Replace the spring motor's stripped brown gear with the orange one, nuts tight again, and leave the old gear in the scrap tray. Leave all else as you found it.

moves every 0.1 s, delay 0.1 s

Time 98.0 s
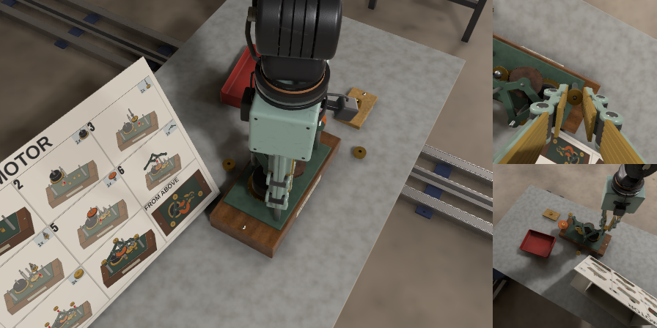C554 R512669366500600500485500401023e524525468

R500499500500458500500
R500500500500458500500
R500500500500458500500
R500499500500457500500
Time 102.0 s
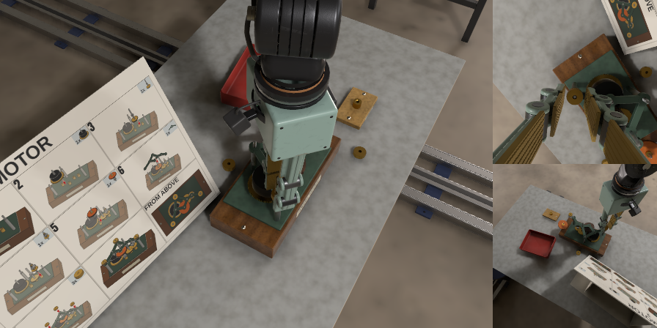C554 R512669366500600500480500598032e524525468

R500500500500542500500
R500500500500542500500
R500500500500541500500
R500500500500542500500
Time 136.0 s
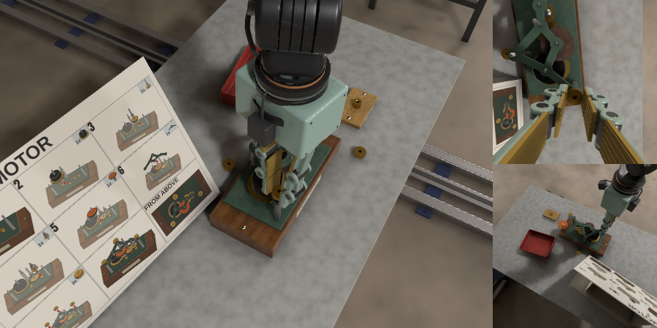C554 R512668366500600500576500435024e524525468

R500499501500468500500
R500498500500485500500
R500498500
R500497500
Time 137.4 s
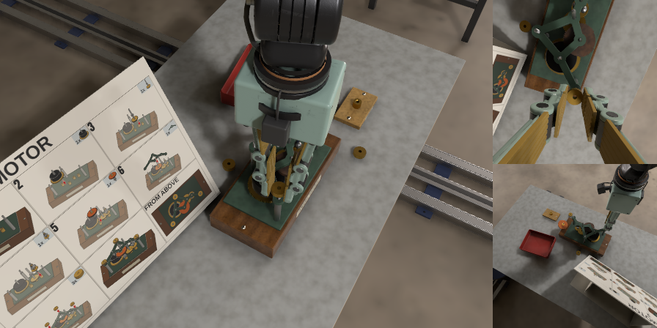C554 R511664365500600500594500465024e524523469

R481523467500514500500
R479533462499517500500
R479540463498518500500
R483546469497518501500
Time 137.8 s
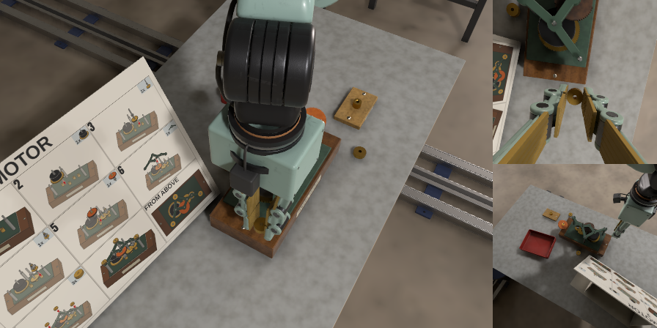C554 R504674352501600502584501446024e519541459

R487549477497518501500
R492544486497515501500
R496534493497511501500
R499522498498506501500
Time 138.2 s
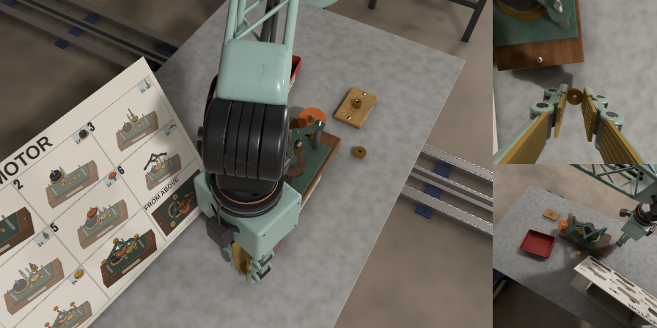C554 R499693344501600502569501428024e516563451

R500516499499502501518
R500509500499500500500
R500504500
hold
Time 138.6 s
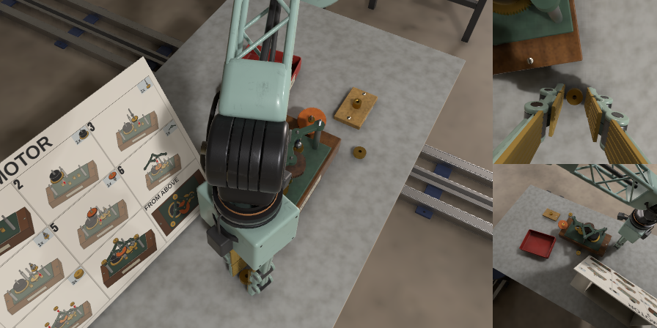C554 R499698343500600500567500426041e515566450

hold
hold
R500498500
R500493500
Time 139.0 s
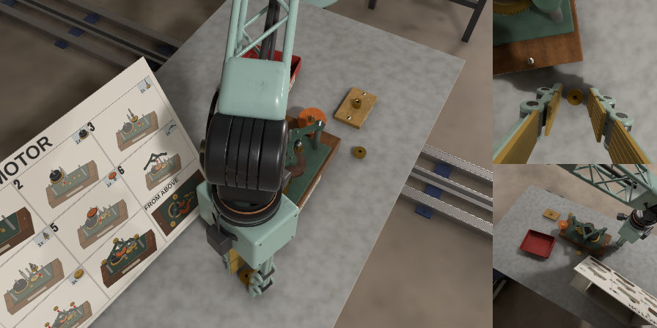C554 R499698343500600500567500426042e515565450

R500487500500502500540
R500481500500507500540
R500479500500513500540
R500479500501518500540
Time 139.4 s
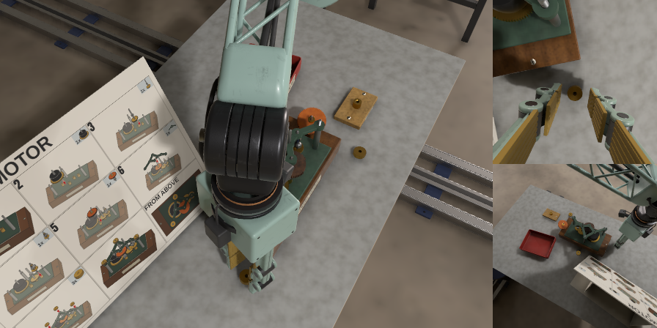C554 R499693343500600499562500421050e515562451

R500479500501520500540
R500479500500520500533
R500478501500519500500
R500479501501519500500
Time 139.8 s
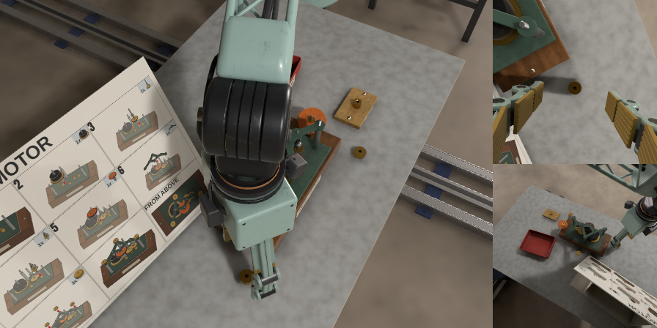C554 R499684343500600499537499407104e516557452

R500480501501519500500
R500478502500519500500
R501478503500519500500
R501480503501519500500
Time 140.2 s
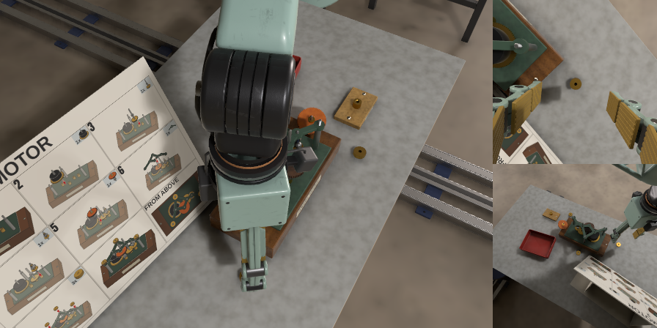C554 R499675344500600499510499400104e516552454

R501480503501519500500
R501479505500520500500
R502480507500520499500
R502481509501519499500
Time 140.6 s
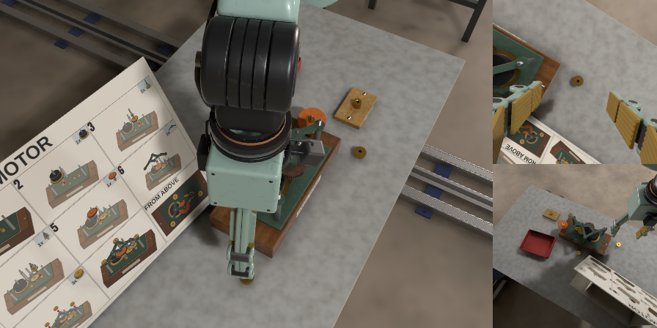C554 R499666346500600499481499402104e517546457

R502481511501519500500
R503483513501519500500
R504484515501519500500
R504488516501519500500
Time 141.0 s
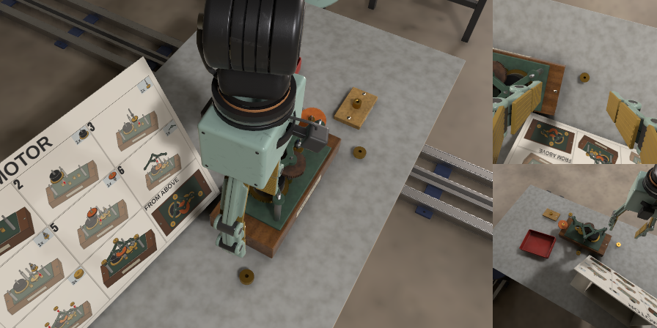C554 R501659351500600499454499411104e517538461

R505489517501519500500
R505491519501519500500
R505493520501519500500
R505495521501519499500
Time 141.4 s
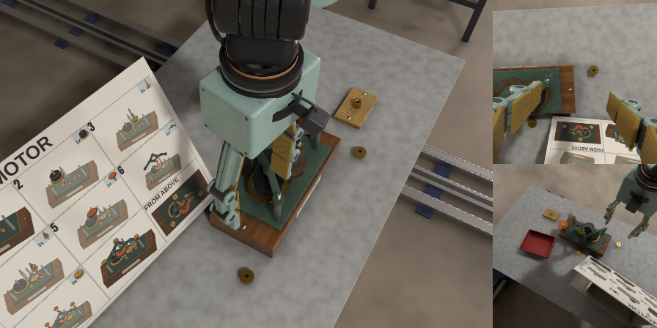C554 R502655358499600499431499428104e519528467

R505495520501519499500
R505497520501519500500
R505499521501519500500
R505500521501520500500
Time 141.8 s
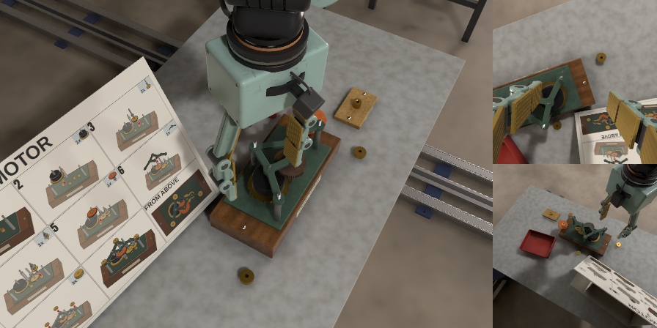C554 R505653366500600499413499450104e520519472

R505500520501520499500
R506502520501519499500
R505503521501519500500
R505505521501519500500
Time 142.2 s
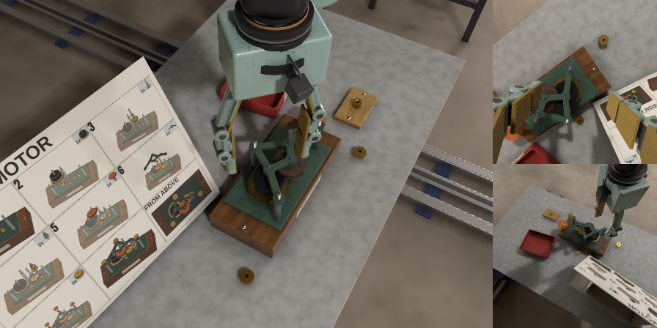C554 R507654375500600499403500477104e521513477

R505506520501519500500
R505506519501519500500
R505509519501519500500
R505511517501519499500
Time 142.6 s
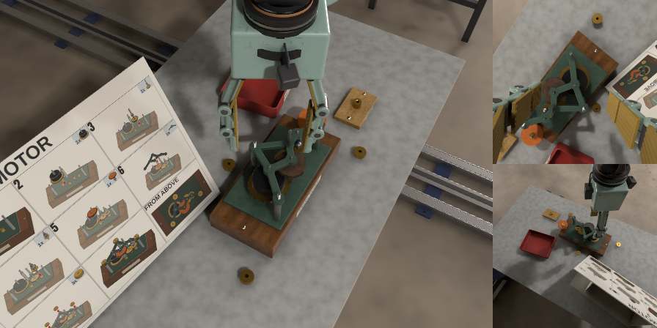C554 R509657383499600499400500505104e522508481

R504513516501519499500
R502516511501519500500
R502519508501518500500
R501520504501511500500
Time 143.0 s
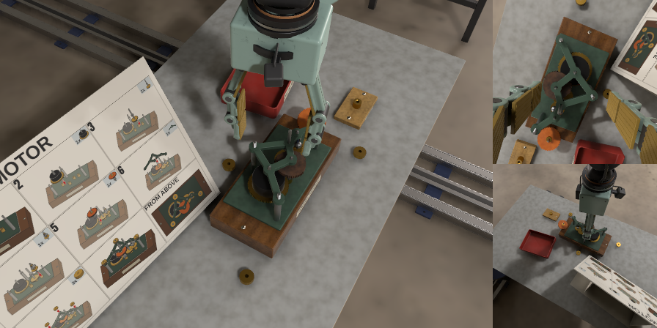C554 R510663389500600499406500533104e523506483

R500520502
R500518500500500500500
R500515500
R500509500
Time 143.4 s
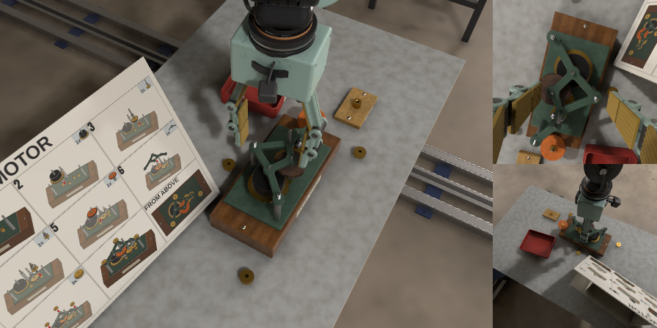C554 R510671390500600500408500539104e523510480

hold
hold
R500499500500500500479
hold
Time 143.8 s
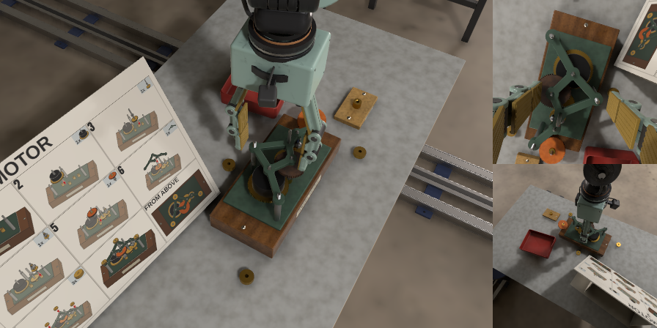C554 R510672390500600500408500539104e522511479

hold
hold
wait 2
R500500500500500500492
hold
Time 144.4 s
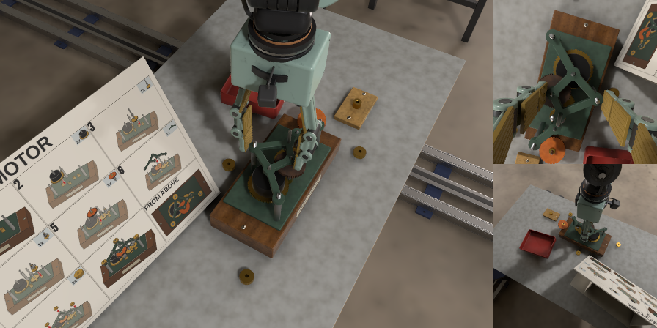C554 R510672390500600500408500539088e522511479

hold
hold
hold
hold
hold
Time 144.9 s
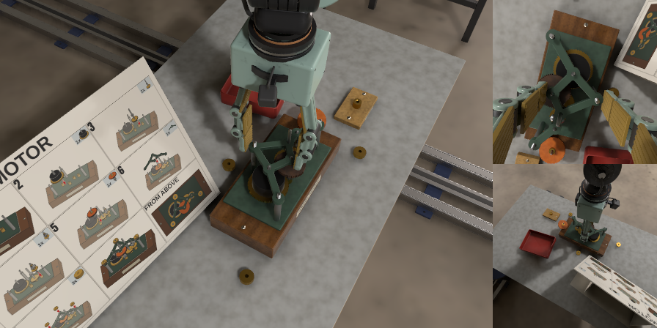C554 R510672390500600500408500539088e522511479

hold
hold
hold
R500495500
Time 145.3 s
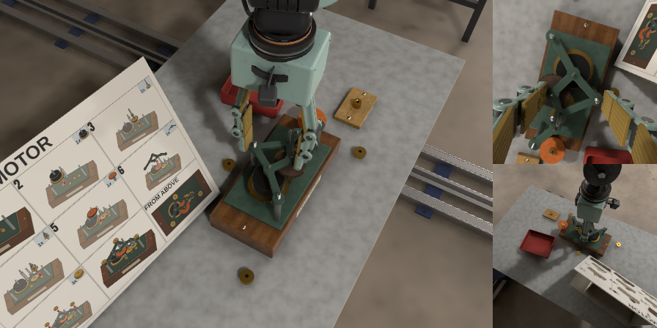C554 R510672390500600500408500539088e522511479

R500490500
R500486500
R500485500
R500484500
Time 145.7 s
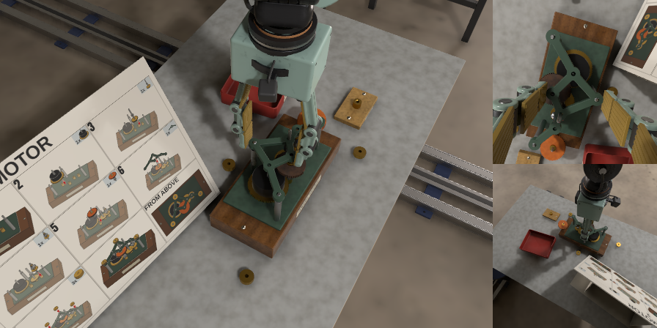C554 R510669390500600500408500539088e523509480

R500483500
R500483500
R500484501
R496485507500499500500
